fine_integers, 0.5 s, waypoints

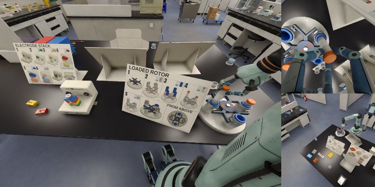R 235 -307 208, 23 9 -97, 97 8 23, 28, tips 0 -20 145, 21 12 146, -19 11 145. Base. Head -17 50. Camera 61 187 553, 61 -19 -77, -30 -95 0
23514,-30670,20841,20364,22266,3375,2764,0,-2022,14548,2054,1157,14590,-1864,1103,14510,0,0,0,-3017,8799

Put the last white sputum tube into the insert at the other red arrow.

21791,-29987,16443,19190,21262,4138,1275,0,-652,13935,-46,156,13489,4,469,13551,-8,-1,1,-3013,8799
